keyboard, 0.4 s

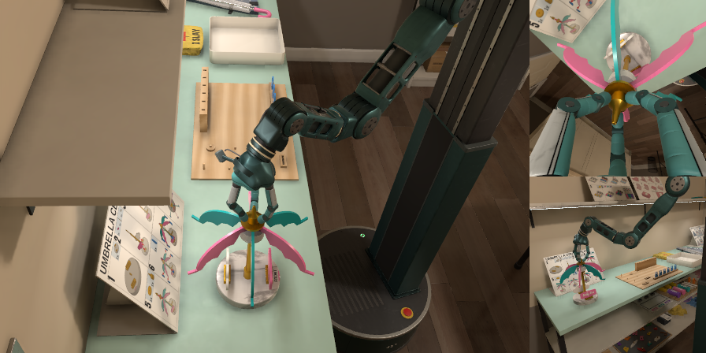R 39 901 743, 4 98 -21, 90 5 42, 26, tips 0 -20 153, 19 11 153, -19 11 153. Base. Camera 1183, 5 72 69, 100 -7 0

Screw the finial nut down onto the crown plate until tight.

> d2 s1 e40 x18 thumb 0 8 -6 index -17 -10 -7 middle 18 -10 -8
